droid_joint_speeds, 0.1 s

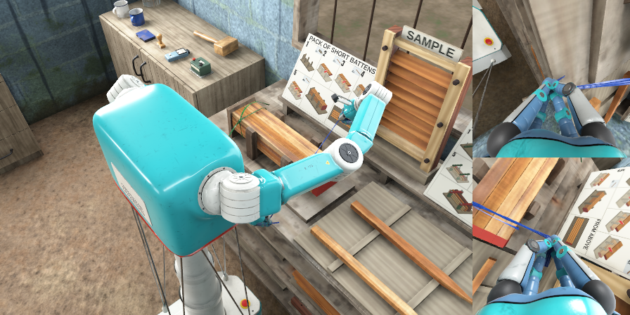R joints 75 24 -45 41 91 -77 32, 636 -88 1107, 9 56 -82, 99 -15 0, 0, tips 0 -2 123, 6 0 128, 0 4 127, -6 0 125. L joints 42 -3 -94 86 9 -81 -44, 278 -94 825, 48 -15 -86, 79 49 36, 0, tips 0 4 124, 5 0 127, 0 -5 127, -5 0 127. Torso joints 591. Base. Camera -320 -792 2093, 40 58 -71, 79 -62 -6

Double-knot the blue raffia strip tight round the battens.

[-0.01, 0.01, 0.00, 0.02, 0.00, 0.00, 0.00, 1.00, 0.000, 0.000, 0.000, 0.000, 0.000, 0.000, 0.000, 0.000, 0.000, 0.000, 0.000, 0.000, -0.01, -0.02, -0.01, -0.03, -0.01, 0.01, 0.00, 1.00, 0.000, 0.000, 0.000, 0.000, 0.000, 0.000, 0.000, 0.000, 0.000, 0.000, 0.000, 0.000, 0.000, 0.000, 0.000, 0.00]
